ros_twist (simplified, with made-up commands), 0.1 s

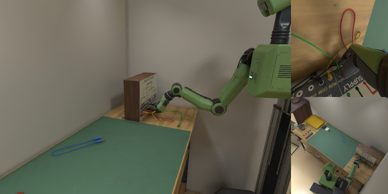R 631 -248 52, 72 -59 -38, 15 66 -74, 5, tips 15 32 124, 15 62 125, 6 43 74, -10 41 66. Base. Camera 520 916 478, 14 -95 -28, -99 -15 1

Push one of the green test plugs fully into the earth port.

twist: {linear: {x: 0.000, y: 0.000, z: 0.000}, angular: {x: 0.00, y: 0.00, z: 0.00}}
gripper: {position: 0.000}
thumb: {thumb_x: 0.000, thumb_y: 0.000, thumb_z: 0.000}
index: {index_x: 0.000, index_y: 0.000, index_z: 0.000}
middle: {middle_x: 0.000, middle_y: 0.000, middle_z: 0.000}
ring: {ring_x: 0.000, ring_y: 0.000, ring_z: 0.000}
cmd_vel: {linear: {x: 0.000, y: 0.000}, angular: {z: 0.00}}
